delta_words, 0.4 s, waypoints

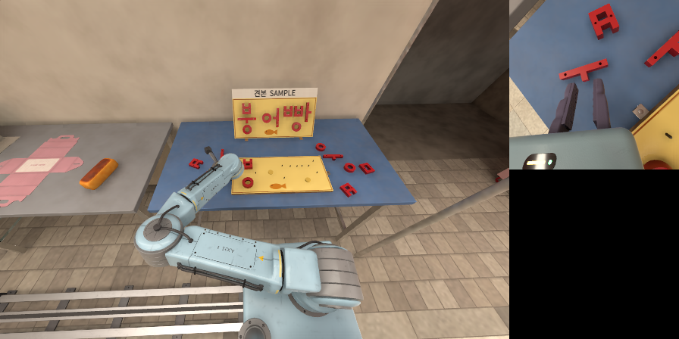R -209 628 492, -62 66 42, 55 0 83, 24. Camera 1516, 0 78 62, 100 0 0

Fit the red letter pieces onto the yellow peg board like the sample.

R left 36 down 26 away 2 ccw 5
